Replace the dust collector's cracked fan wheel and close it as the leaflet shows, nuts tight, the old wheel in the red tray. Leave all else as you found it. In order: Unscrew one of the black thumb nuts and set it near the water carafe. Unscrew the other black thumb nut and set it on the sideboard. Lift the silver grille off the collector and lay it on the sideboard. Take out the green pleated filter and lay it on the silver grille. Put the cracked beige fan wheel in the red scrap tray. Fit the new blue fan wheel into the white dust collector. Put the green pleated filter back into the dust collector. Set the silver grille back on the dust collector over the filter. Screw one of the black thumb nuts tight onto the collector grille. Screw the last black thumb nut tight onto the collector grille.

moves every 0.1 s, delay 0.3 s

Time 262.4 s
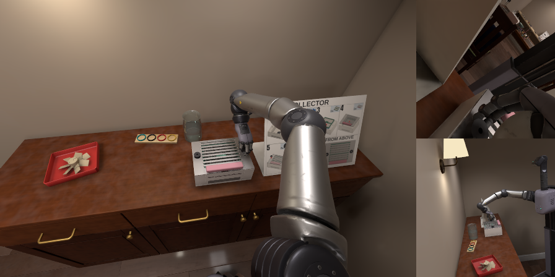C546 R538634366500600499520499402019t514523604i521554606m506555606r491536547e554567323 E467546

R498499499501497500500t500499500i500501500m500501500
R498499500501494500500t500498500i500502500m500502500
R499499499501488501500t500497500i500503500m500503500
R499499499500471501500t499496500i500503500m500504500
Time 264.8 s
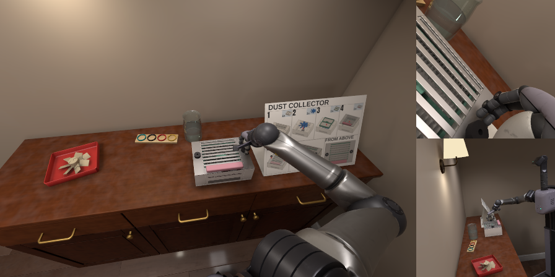C546 R538634366499600500488500599034t513516604i520563605m505563606r491534555e592598287 E467546

Ri500496500m500495500
R500500500500501499500t500504500i500496500m500496500
R499499500t500504500i500496500m500496500
Rt500504500i500496500m500495500
R499499500500501500500t500499500i500496500m500498500
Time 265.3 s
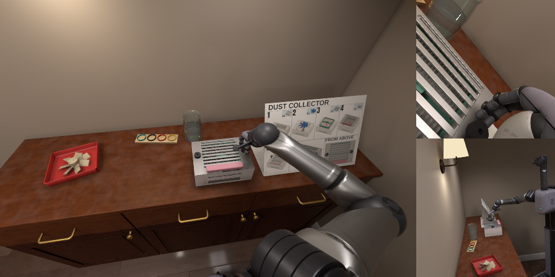C546 R538634366500600500489500599025t512521604i520559605m505558605r491534555e593598287 E467546

R499500500500505500500i500495500m500501500
R499500499499525500500t501505499i499499500m500497499
R498500499499547500500t501513497i499498499m500494498r500500498
R498500499500563500500
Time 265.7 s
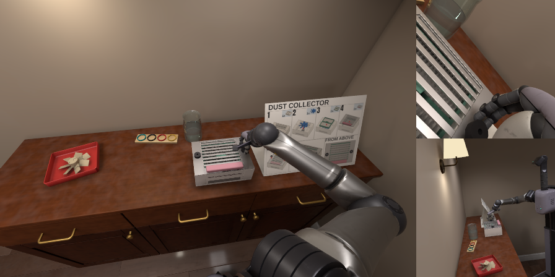C546 R538634366500600500490500599022t512520605i520555605m505556606r491534555e592597288 E467546

R500499500501568499500t502512497i499494498m500493497r500500497
R501499500501570499500t503513497m500492497
R501499500501571498500t504515496i499493498m500491497r500500498e441429549
R499499500501572499500t503517495i499492498r500500498
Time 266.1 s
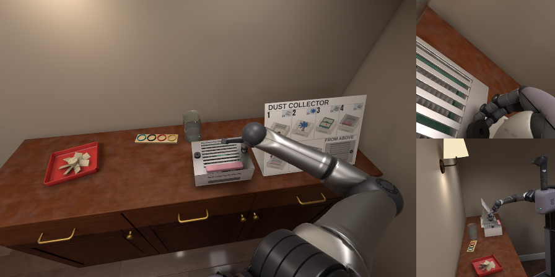C546 R538634366499600499543501590020t511523604i520555605m505556605r491534553e587580301 E467546

R499499499501572499500r500500498
R499499499500572500500r500501498
R499499499500572500500r500501498
R498499499500572500500
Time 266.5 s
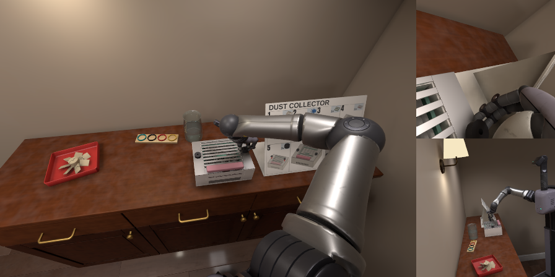C546 R539634366500600500596500527019t512523604i520554605m505555605r491534551e568561316 E467546

R498499499501571500500r500501498
R498499499501571500500
R499499499500568500500
R499499499500549500500
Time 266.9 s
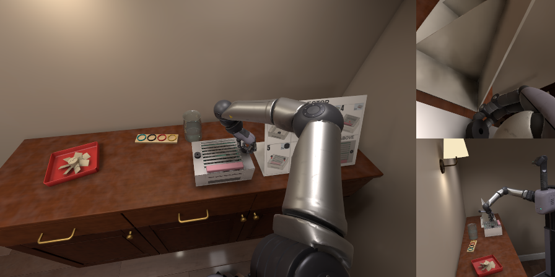C546 R539634365500600500582499443019t512523604i521554605m505555605r491535549e556563322 E467546

R499499499500526500500
hold
hold
hold
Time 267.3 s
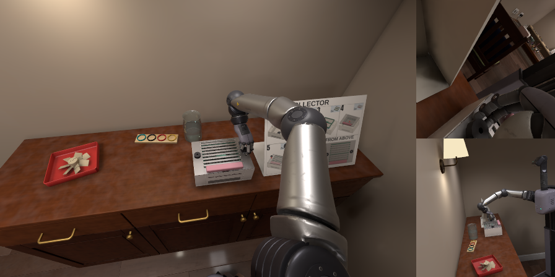C546 R538634365500600499528499404019t513524604i521555605m505556605r491536547e554566323 E467546

Rt501513496i498493498m500493497
R498499500500498500500t500505499i499497499m500497499
R498499500500494500500t500499500i500501500m500501500
R498499499500488500500t500498500i500502500m500502500
